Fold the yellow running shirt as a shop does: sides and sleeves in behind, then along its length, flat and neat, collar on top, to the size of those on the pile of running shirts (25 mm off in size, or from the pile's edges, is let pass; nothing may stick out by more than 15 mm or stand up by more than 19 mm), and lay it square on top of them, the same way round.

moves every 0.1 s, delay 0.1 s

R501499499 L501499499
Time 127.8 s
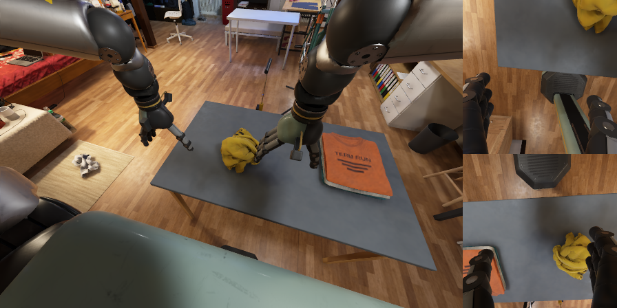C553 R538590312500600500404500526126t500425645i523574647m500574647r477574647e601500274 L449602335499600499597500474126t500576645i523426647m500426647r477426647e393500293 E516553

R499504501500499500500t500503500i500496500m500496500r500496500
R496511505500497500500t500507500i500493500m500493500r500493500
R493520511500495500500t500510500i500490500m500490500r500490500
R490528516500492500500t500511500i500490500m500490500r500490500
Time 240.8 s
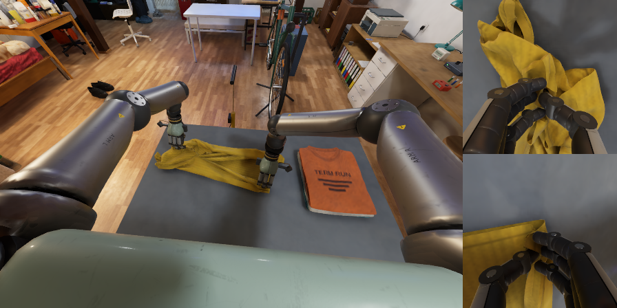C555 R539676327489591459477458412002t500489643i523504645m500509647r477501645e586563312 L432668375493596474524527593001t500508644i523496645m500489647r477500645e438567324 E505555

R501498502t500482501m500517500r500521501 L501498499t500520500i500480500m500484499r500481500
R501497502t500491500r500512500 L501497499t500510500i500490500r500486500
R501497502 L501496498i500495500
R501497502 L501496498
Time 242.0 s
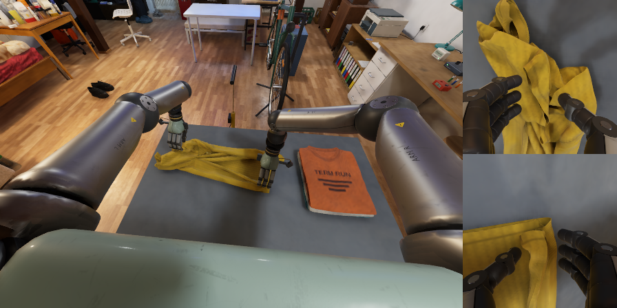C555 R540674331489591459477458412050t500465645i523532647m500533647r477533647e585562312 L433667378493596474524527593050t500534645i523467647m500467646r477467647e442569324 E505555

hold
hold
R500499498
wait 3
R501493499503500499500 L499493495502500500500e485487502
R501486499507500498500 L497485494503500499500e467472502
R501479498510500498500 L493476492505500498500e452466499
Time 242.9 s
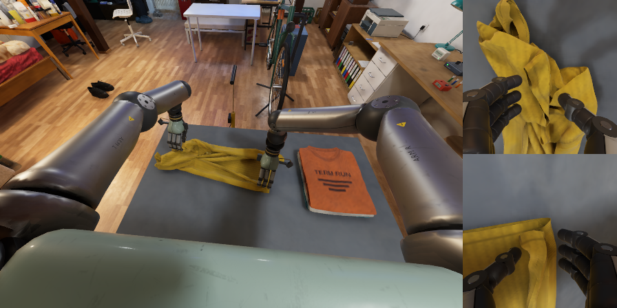C555 R540673331490591461477459412050t500465645i523532647m500533647r477533647e586561312 L432666377493597475524526594050t500534645i523467647m500467646r477467647e439566324 E505555

R503475497512500497500 L489474488506500498500
R505475495513500497500 L485476485507500498500
R506478492512500497500 L481482482507500498500
R507481491510500497500 L479485482507500498500
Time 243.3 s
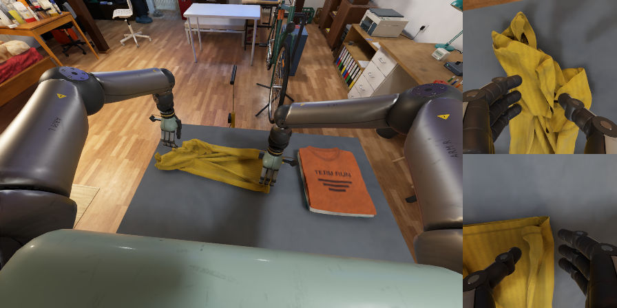C555 R542663331494597477476476406050t500465645i523532647m500533647r477533647e596552309 L428656374495599484525516596050t500534645i523467647m500467646r477467647e414551320 E505555

R507483491509500497500 L478487481507500498500
R508485490509500498500 L478489481506501498500
R508485490509500498500 L478489482505501498500
R507487491507500498500e508488494 L482490485504500498500
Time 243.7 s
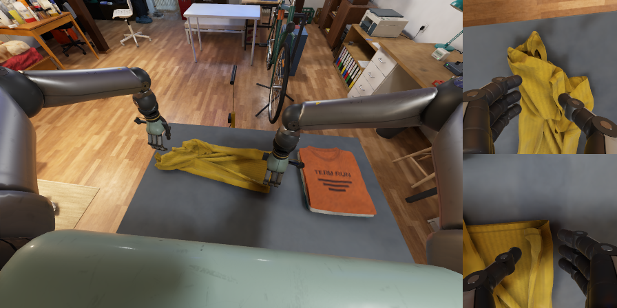C555 R545656327498600492475492403050t500465645i523532647m500533647r477533647e604546305 L418651367498600495525505597050t500534645i523467647m500467646r477467647e393546309 E505555

R505491493504500498500 L488493489503500499500
R503496497502500499500 L494496494
hold
hold
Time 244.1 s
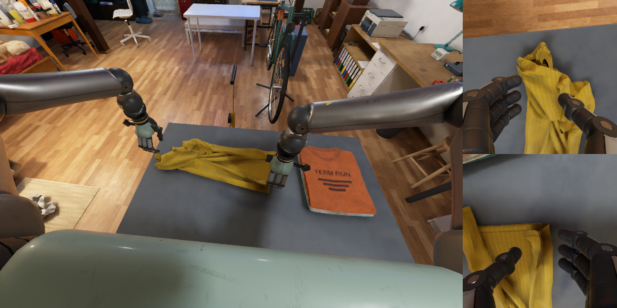C555 R547651326500600500475500403050t500465645i523532647m500533647r477533647e607542303 L413648362500600500526500597050t500534645i523467647m500467646r477467647e384544302 E505555

hold
hold
hold
L500499499
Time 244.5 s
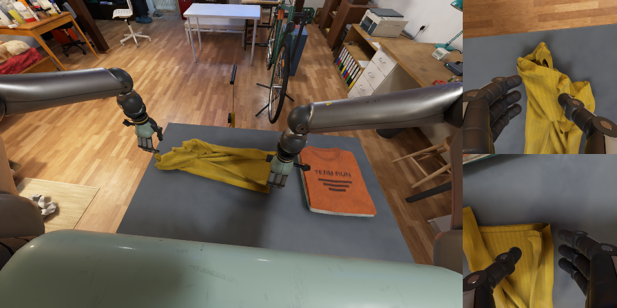C555 R547652325500600500475500403050t500465645i523532647m500533647r477533647e607542303 L413648362500600499526501597050t500534645i523467647m500467646r477467647e384544302 E505555

L500499500
R501499499 L501499500
hold
hold
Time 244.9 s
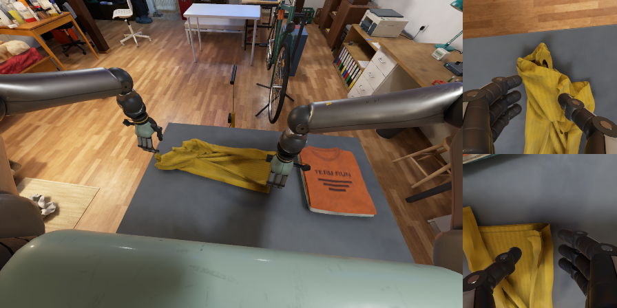C555 R547652325500600500475500403050t500465645i523532647m500533647r477533647e607542303 L412648362500600499526501597050t500534645i523467647m500467646r477467647e384544302 E505555

hold
R492514496t500504500i500496500m500496500r500496500 L491512492t500497500i500503500m500503501r500503500
R484530493t500505500i500494500m500495500r500495500 L481525485i500502499m500501500r500502499
R480536492t500505500m500495500r500495500 L476532483t500492498i500504499m500503499r500504499
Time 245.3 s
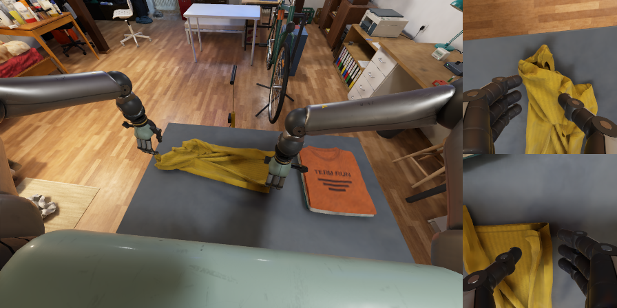C555 R543658324500600500475500403046t500467645i523530647m500531647r477531647e603547305 L408653359499600499526501597047t500533645i523469647m500468647r477469647e382547300 E505555

R481531493t500502500i500499500m500499500r500499500 L479528485t500498500i500501500m500502500r500501500
R490519495t500505499i500497499m500497499r500498499 L487517489
R498506497t500502500i500499500m500498500r500498500 L497504495
Rt500503500i500498500
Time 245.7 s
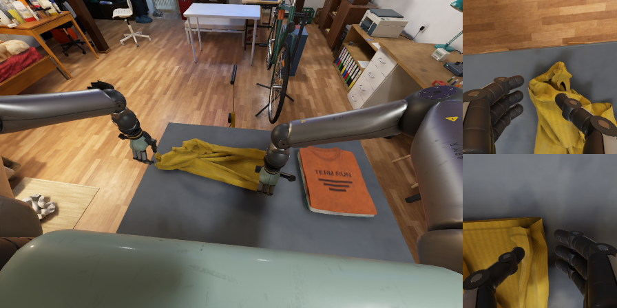C555 R539667322500600500475500403040t500471645i523527647m500528646r477528646e599554308 L403662355500600499526501597043t500531645i523470646m500470647r477470647e380550297 E505555

Rt500508498i500495499m500496499r500496499 Lt500501500
Rt500501500i500499500m500500501r500500501
Rm500499500r500499500
R500499500
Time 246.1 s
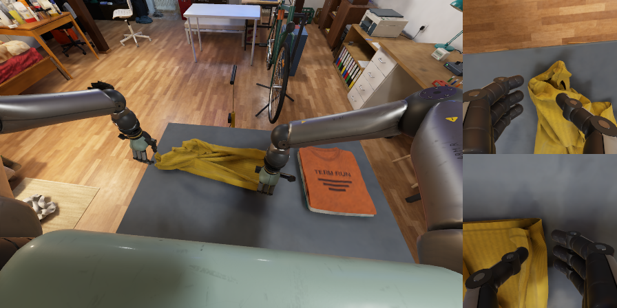C555 R539667322500600500475500403033t500475644i523524646m500526647r477526646e598554308 L402661355500600499526501597044t500531645i523470647m500470647r477469647e379550297 E505555

Ri500502500 L501500500
R501499500i500501500
hold
hold
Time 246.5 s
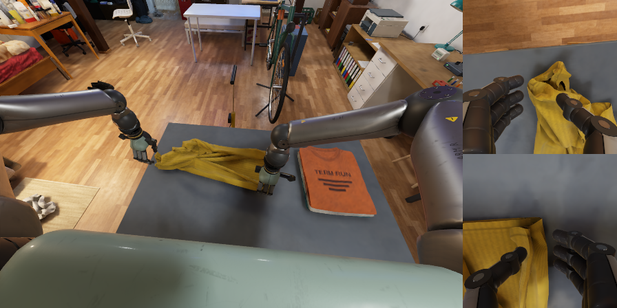C555 R539667323500600500475500403035t500473645i523526647m500526647r477526646e599554308 L403662356500600499526501597044t500532645i523470647m500470647r477469647e379551297 E505555

hold
R500502498 L502502497
R500505497t500504499i500498499m500498499r500498499 L504506496
R501508497t500501500i500499500m500499500r500499500 L506511495
R501509497t500503500i500499500m500499500r500499500 L508515495
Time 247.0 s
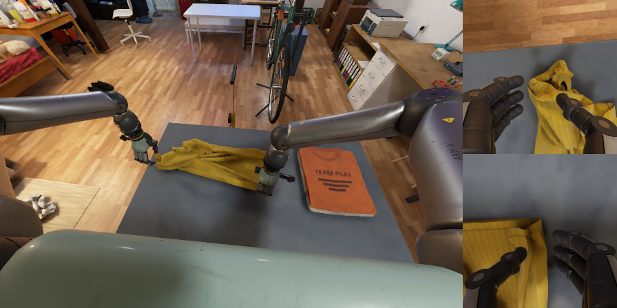C555 R538669322500600500475500403033t500474644i523525646m500525646r477525646e598555308 L404664355500600499526501597044t500532645i523470647m500470647r477469647e379551297 E505555

R501510497t500507498i500496499m500496499r500496499 L509516495
R500511497t500500501i500499500m500499500r500499500e495505502 L509516494
R500512497 L508516495
R501512497i500501501m500501501r500501501 L506517496
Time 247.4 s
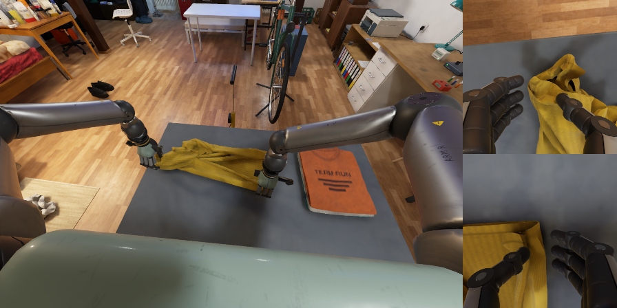C555 R538674321500600500475500403028t500477644i523523646m500523646r477523646e597557309 L407671353500600499526501597044t500532645i523470647m500470647r477469647e381555299 E505555

R501514498 L504517497
R501515499t500499500 L504517498
R501512499 L503514499
R501508499 L502509499
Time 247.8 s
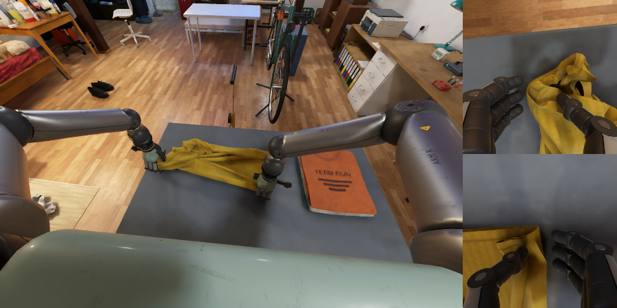C555 R538680321500600500475500403031t500475645i523524647m500524647r477524647e596561309 L409679352500600499526501597044t500532645i523470647m500470647r477469647e383559301 E505555

R501506497t500498500 L501505498
R500506497
Rt500497501
hold
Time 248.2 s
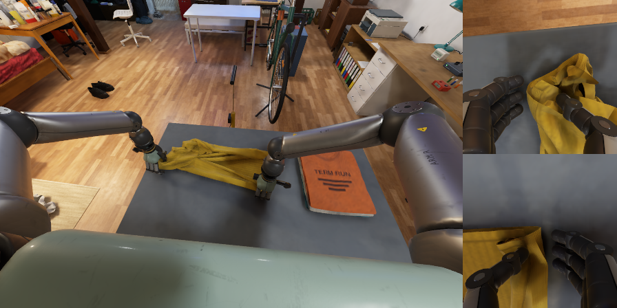C555 R538680322500600501475501403030t500476644i523524647m500524647r477524647e595562310 L409681353500600500525500597043t500531645i523470647m500470647r477469647e384561302 E505555

Rt500498502i500498500m500498500r500498500 Lt500499500i500502500m500502500r500502500
R501505498t500502501i500495500m500495500r500495500 L501501500t500496500i500505500m500505500r500505500
R501505499i500495500m500495500 Lm500505500r500505500
R501505499t500502501i500495500m500495500r500495500 L501501500t500496501i500505500m500505500r500505500
R501505499t500502501i500495500m500495500r500495500 L501501500t500496501i500505500m500505500r500505500
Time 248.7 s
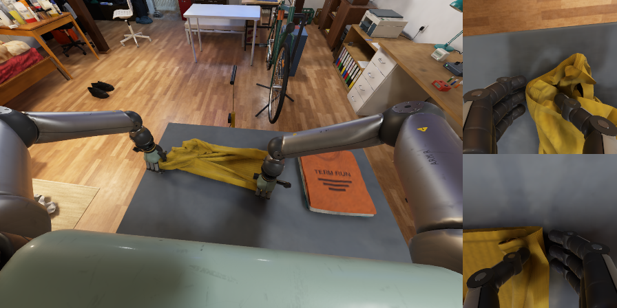C555 R539680322500600502475502403024t500478643i523520647m500520647r477520647e595562309 L409681353500600500525500597036t500529644i523474647m500474647r477474647e384561302 E505555

Ri500495500m500495500r500495500 Li500505500m500505500r500505500
R501505498t500502502i500495500m500495500r500495500 L500501499t500496500i500505500m500505500r500505500
R501505499t500497502i500495500m500495500r500495500 L500501499t500495500i500505500m500505500r500505500
Ri500495500m500495500r500495500 L501501500i500505500m500505500r500505500
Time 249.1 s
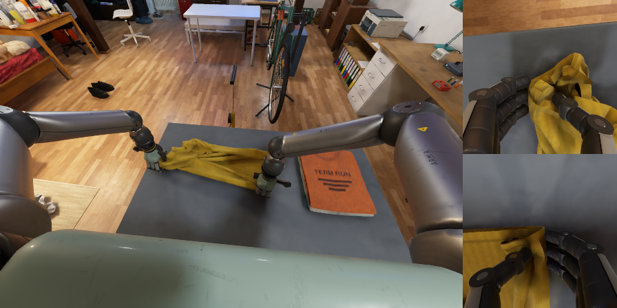C555 R539680323500600501475502403015t500481644i523514647m500514647r477514647e595562309 L409681354500600500526500597027t500525645i523480647m500480647r477480647e384561302 E505555

R501505498i500495500m500495500r500495500 Lt500495500i500505500m500505500r500505500
R501505499i500495500m500494500r500495500 Lt500496500i500505500m500505500r500505500
R501505500i500494500m500494500r500495500 L500501500t500496500i500505500m500505500r500505500
R501505500i500494500m500494500r500494500 Lt500496500i500505500m500505500r500505500
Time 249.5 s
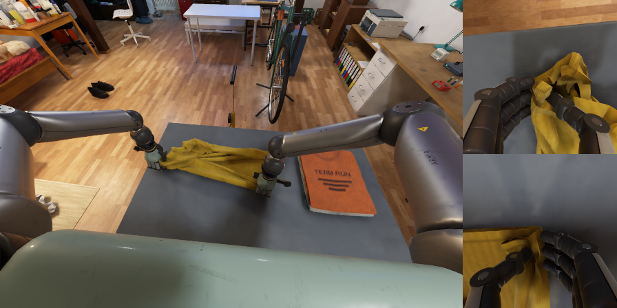C555 R539680324500600501475501403009t500482643i523508647m500508647r477509647e595562309 L409681355500600500526500597017t500520644i523485647m500485647r477485647e385561303 E505555

Ri500494500m500494500r500494500 Lt500496501i500505500m500505500r500505500
Ri500494500m500493500r500494500 Lt500496501i500505500m500505500r500505500
Ri500495499m500494499r500494499 Lt500496500i500505500m500506500r500505500
Rt500504500i500496498m500494497r500496498 Lt500495500i500505500m500506500r500506500
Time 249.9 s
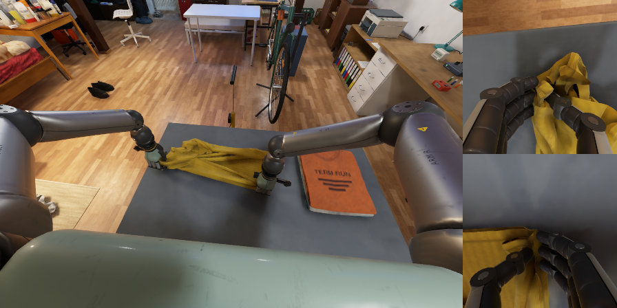C555 R539680324500600501475501403005t500482643i523503647m500505648r477504647e595562309 L409681355500600500526500597010t500517645i523490647m500489647r477490647e385561303 E505555

Rt500511497i500493496m500491495r500493496 Lt500494500i500506500m500506500r500506500
Rt500517494i500490495m500489494r500491495 L501500499i500506500m500507499r500506500
Lt500499500i500506500m500508499r500506500
Lt500495498i500503499m500505498r500503499
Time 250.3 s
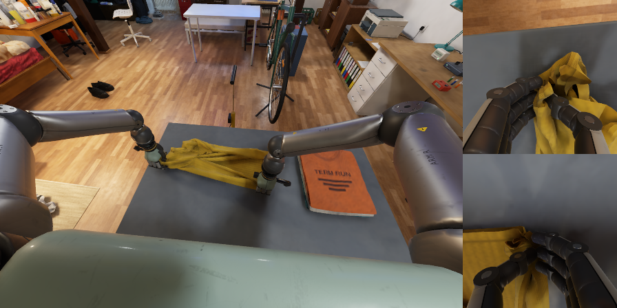C555 R539681324500600501475501403000t500490641i523497644m500501646r477498644e595562309 L409681355500600500526500597004t500514646i523495647m500493648r477495647e385561303 E505555

Ri500496498m500490496r500496498 Lt500487495i500506497m500509496r500506497
Lt500479491i500509495m500512494r500509495
Rr500498500 Lt500478489i500509495m500514493r500509495
Rt500508497i500499500
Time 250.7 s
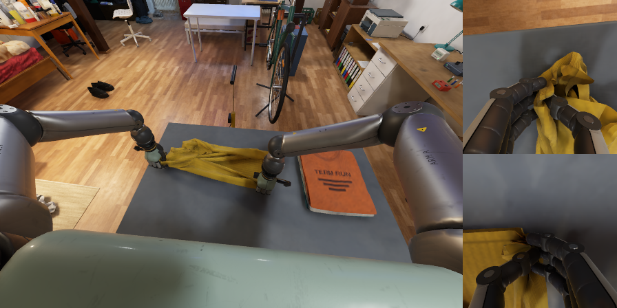C555 R539681323500600500475500403000t500492640i523492642m500502646r477494642e595563309 L409681355500600500526500597001t500512645i523501645m500493648r477501645e385561303 E505555

Lt500481490
Ri500499500m500488495 Lt500482491i500502499m500516493
Rr500498499
R501500498t500509497
R501494498
R501488499
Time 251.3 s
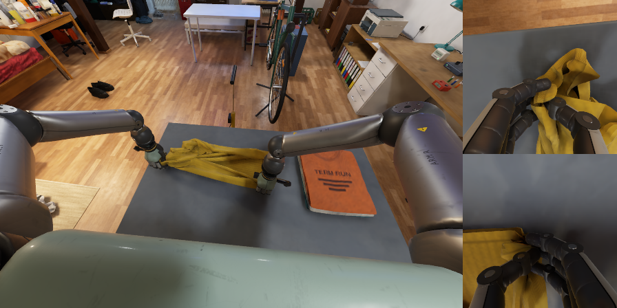C555 R539680323500600500475500403000t500493641i523491642m500503648r477492642e596562309 L409681354500600499526501597001t500510644i523505643m500491649r477502644e385561303 E505555

R500485499t500509496
R500487499r500499500
hold
R501498500
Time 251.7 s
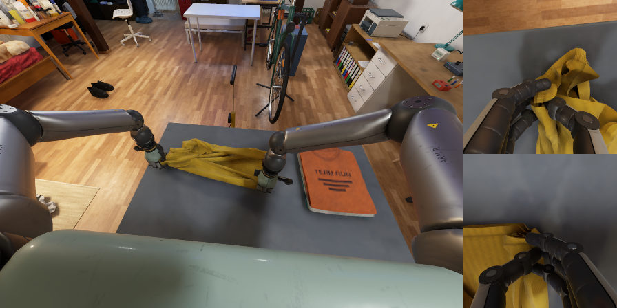C555 R539675323500600500475500403000t500493641i523491642m500504648r477491642e597559309 L409681354500600499526501597001t500510644i523505643m500491649r477502644e385561303 E505555

hold
hold
Ri500503500m500490493r500504500
Rt500507497i500504501m500491494r500504501
R501500498t500501499i500507502m500495496r500507502
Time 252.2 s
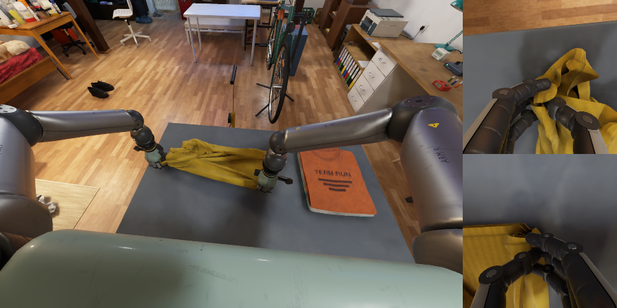C555 R539675323500600500475500403000t500494641i523492642m500504648r477492642e597559309 L409681354500600499526501597001t500509644i523505643m500491649r477502644e385561303 E505555

Rt500494502i500509503m500497498r500509503
Rt500491503i500508503m500498499r500508503
hold
Rt500497501i500502501m500498499r500502501
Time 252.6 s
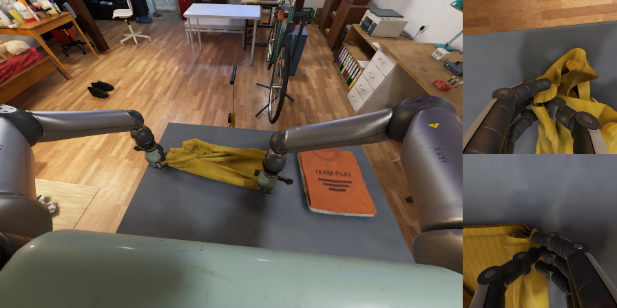C555 R539675323500600500475500403000t500490642i523500644m500505647r477500644e597559309 L409681354500600499526501597001t500509644i523505643m500491649r477502644e385561303 E505555

Rt500495502i500503502m500501500r500503502
R501502501t500500501i500502501m500501500r500502501
R501505503t500500502
R502507503t500502501m500499500
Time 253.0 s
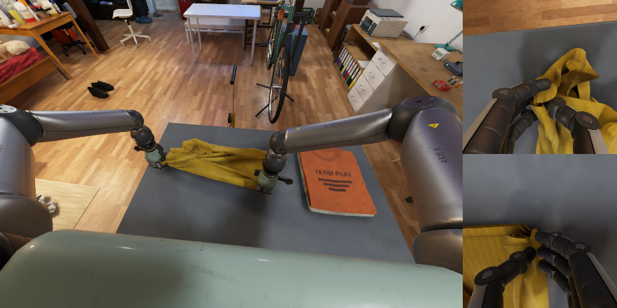C555 R539676324500600500475500403002t500485644i523503646m500505647r477503646e596560309 L409681354500600499526501597001t500509644i523505643m500491649r477502644e385561303 E505555

R502508504t500503501i500497500m500495500r500497500
R501508504t500504500
R501507504t500505500
R501504502t500505500i500498500r500498500
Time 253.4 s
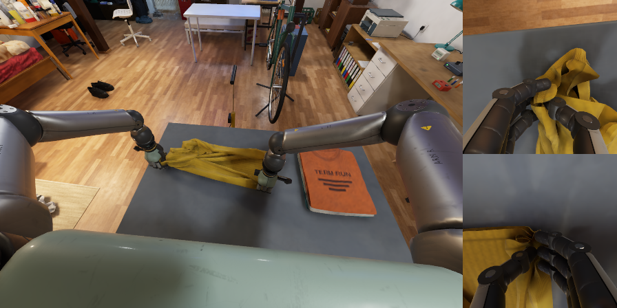C555 R539679325500600500475500403000t500487645i523502647m500503647r477502646e596562309 L409681354500600499526501597001t500509644i523505643m500491649r477502644e385561303 E505555

Rt500505500
Rt500505500
Rt500505500
Rt500503500i500504500m500500498r500504500
R500503499t500499500i500509500m500504498r500509500
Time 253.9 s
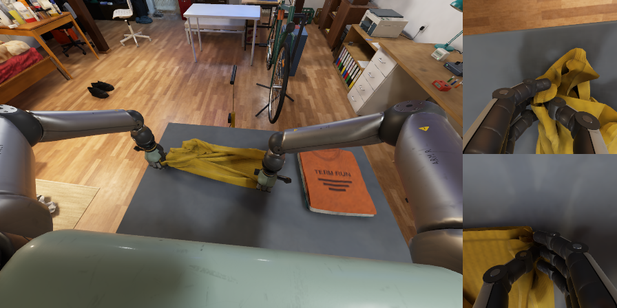C555 R540680327500600500475500403000t500492646i523501647m500505649r477501647e595562309 L409681354500600499526501597001t500509644i523505643m500491649r477502644e385561303 E505555

R500503500t500494499i500514499m500508497r500514499
R501503500t500489499i500513500m500511497r500513500
R501503500t500483499i500512500m500515497r500512500
Rt500478500i500511501m500518499r500511501
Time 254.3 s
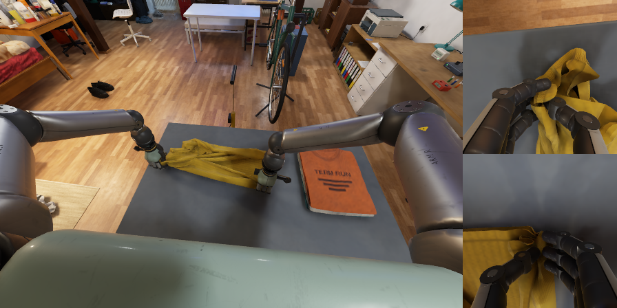C555 R540680327500600500475500403005t500490643i523514646m500513645r477514646e595562309 L409681354500600499526501597001t500509644i523505643m500491649r477502644e385561303 E505555

R501502501t500474500i500511500m500516500r500511500
Rt500473500i500511500m500510502r500511500
R502502501t500474500i500510500m500506502r500510500
R502502501t500479500m500502502
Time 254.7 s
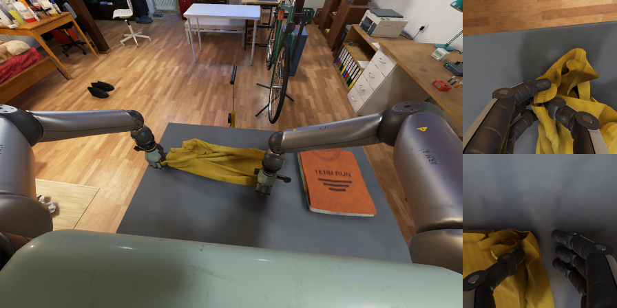C555 R540680328500600500475500403044t500468642i523526646m500530645r477526647e595562309 L409681354500600499526501597001t500509644i523505643m500491649r477502644e385561303 E505555

R502502501
R502502501t500492501
R502502501t500498502
Rt500502503
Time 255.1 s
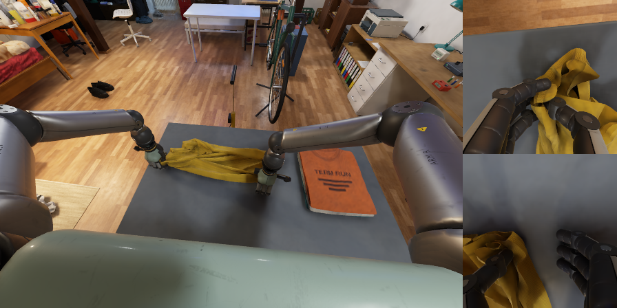C555 R540681328500600501475501403059t500454642i523531647m500531647r477531647e595562309 L409681354500600499526501597001t500509644i523505643m500491649r477502644e385561303 E505555

Rt500504503
Rt500506503
Rt500507502
Rt500509502
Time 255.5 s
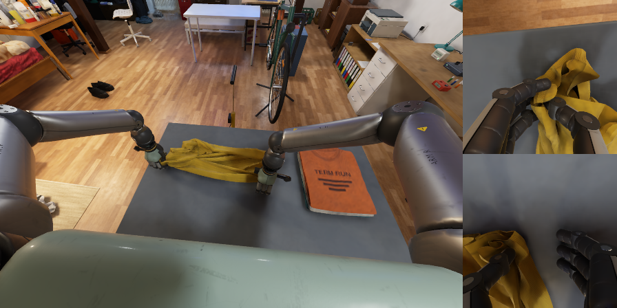C555 R540680329500600502475502403056t500458645i523531647m500531647r477531647e595562309 L409681354500600499526501597001t500509644i523505643m500491649r477502644e385561303 E505555

Rt500510501
Rt500511500
Rt500511500
Rt500511499
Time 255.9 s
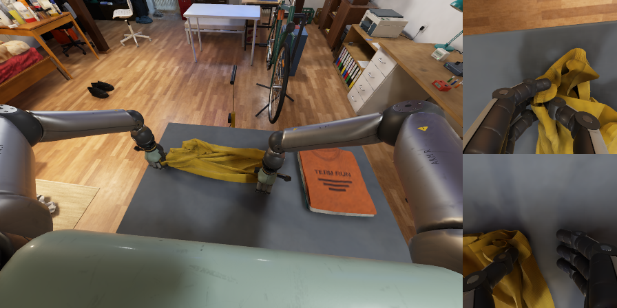C555 R540680330500600502475502403051t500462646i523531647m500531647r477531647e595562309 L409681354500600499526501597001t500509644i523505643m500491649r477502644e385561303 E505555

Rt500510499
Rt500509499
hold
hold
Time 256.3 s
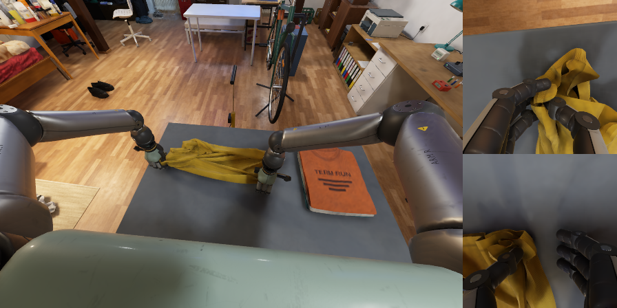C555 R540680329500600502475502403044t500470645i523531647m500531647r477531647e595562309 L409681354500600499526501597001t500509644i523505643m500491649r477502644e385561303 E505555

hold
R501500497
R502496499t500503500e499494501
R502490503t500501500
R501484506t500499500
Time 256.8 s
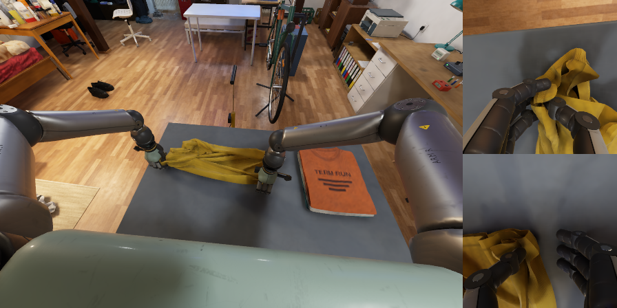C555 R540678330500600500475500403041t500473645i523531647m500531647r477531647e595560309 L409681354500600499526501597001t500509644i523505643m500491649r477502644e385561302 E505555

R502482508t500496500
R502483509t500495500
R503485511
R503487512
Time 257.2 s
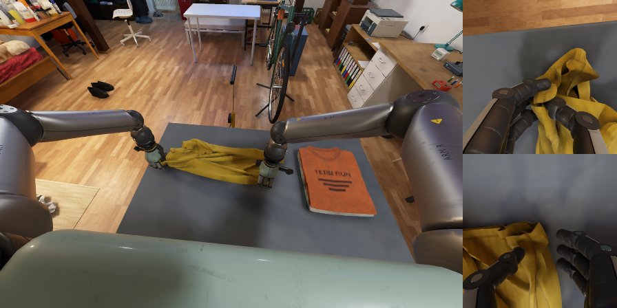C555 R541671334500600500475500403044t500469645i523531647m500531647r477531647e596555309 L409681354500600499526501597001t500509644i523505643m500491649r477502644e385561303 E505555

R502490510
R502492508
hold
R501498500
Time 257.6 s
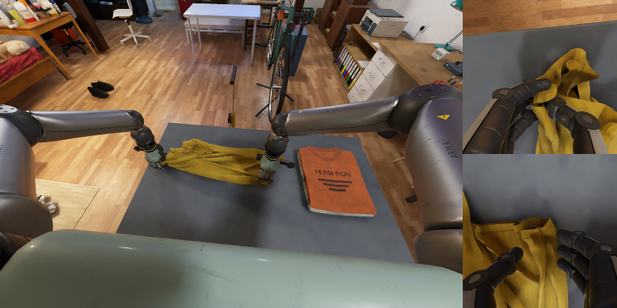C555 R541668338500600500475500403046t500468645i523531647m500531647r477531647e595554309 L409681354500600499526501597001t500509644i523505643m500491649r477502644e385561302 E505555

hold
hold
R500503499501500500500t500502500i500498500m500498500r500498500
R500507498t500501500i500499500m500499500r500499500
R500511497502500500500t500506499i500497500m500497500r500497500
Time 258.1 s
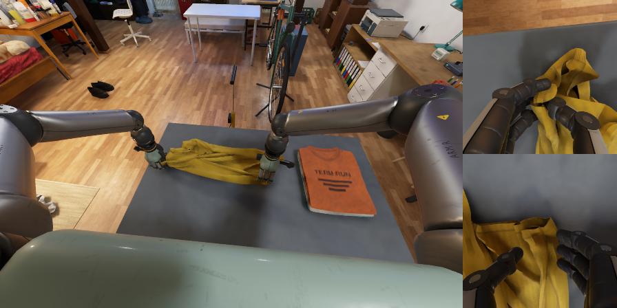C555 R541669338500600500475500403044t500468645i523530647m500530647r477530647e595554309 L409681354500600499526501597001t500509644i523505643m500491649r477502644e385561303 E505555

R500514498503500499500t500501500i500499500m500498500r500499500
R500515498503500499500t500503500i500498500r500498500
R500515498503500499500t500509498i500494499m500494499r500494499
R500515498503500499500t500502500i500499500m500499500r500499500
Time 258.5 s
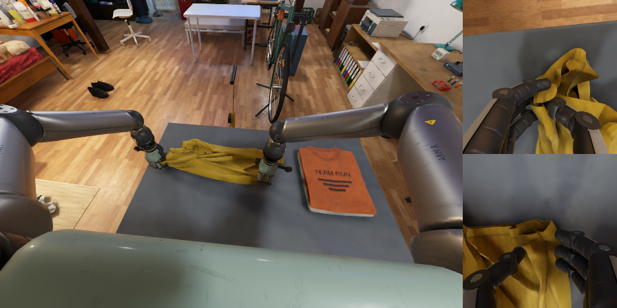C555 R541675337501600504475504403040t500471645i523528647m500528647r477528647e594558310 L409681354500600499526501597001t500509644i523505643m500491649r477502644e385561302 E505555

R500514497503500500500t500499500i500499500r500499500
R500511498503500500500
R501508498t500497501m500501500
R500505498
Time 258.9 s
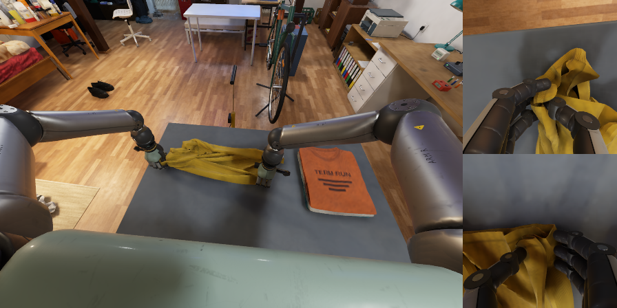C555 R541680337502600508475508403037t500472644i523526646m500526646r477526646e593562310 L409681354500600499526501597001t500509644i523505643m500491649r477502644e385561303 E505555

Ri500501500
R501504499r500502501
Rm500502501
Ri500502501
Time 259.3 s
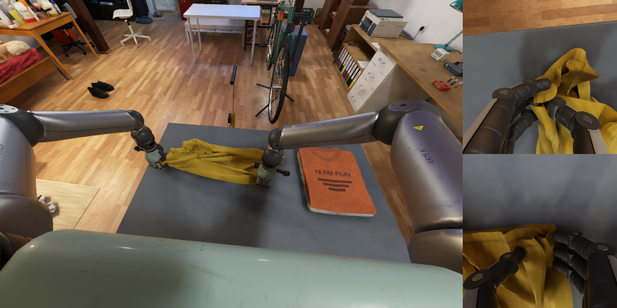C555 R541681337502600508475508403037t500471645i523526646m500526646r477526646e593562310 L409681354500600499526501597001t500509644i523505643m500491649r477502644e385561303 E505555

Rt500502500i500500501m500501501r500501501
Rt500505500i500496501m500497501r500497501
hold
Rt500505500i500495500m500497501r500497501
Rt500505500i500495500m500496501r500496501
Rt500505500i500495500m500496501r500496501
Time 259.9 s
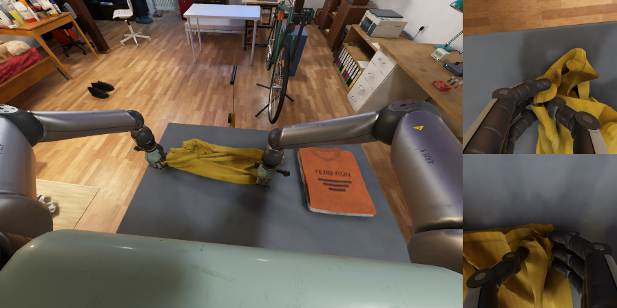C555 R541681337502600507475508403030t500475645i523523647m500523646r477523646e594562310 L409681355500600500526501597001t500509644i523505643m500491649r477502644e385561303 E505555

Rt500505500i500495500m500496501r500496501
Rt500505500i500495500m500496500r500496500
Rt500505500i500495500m500496500r500496500
Rt500505500i500495500m500496500r500496500
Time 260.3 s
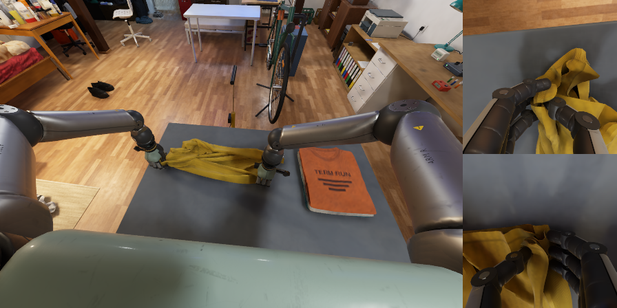C555 R541681337501600508475508403021t500480645i523517647m500519646r477519646e594562310 L409681355500600499526501597001t500509644i523505643m500491649r477502644e385561303 E505555

Rt500505500i500495500m500496501r500496501
Rt500506500i500495500r500497501
Rt500506500i500495500m500497501r500497501
Rt500506499i500495500m500496500r500496500
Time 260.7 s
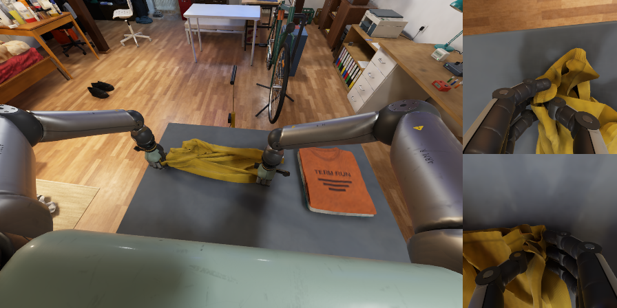C555 R541681337502600508475508403012t500485645i523512647m500514646r477514646e594562310 L409681354500600500526501597001t500509644i523505643m500491649r477502644e386561303 E505555

Rt500507499i500495500m500495500r500496500
Rt500507499i500494500r500495500
Rt500502499i500494499m500501500
Ri500494499r500496500
